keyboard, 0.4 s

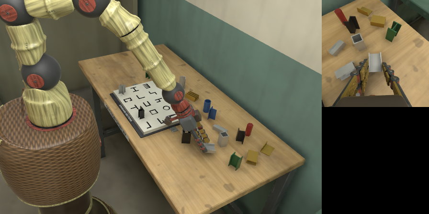R 210 831 843, 50 86 -4, -8 0 -100, 39. Base. Camera 876, 3 61 79, 100 -4 0

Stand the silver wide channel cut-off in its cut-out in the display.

> a1 r28 x9
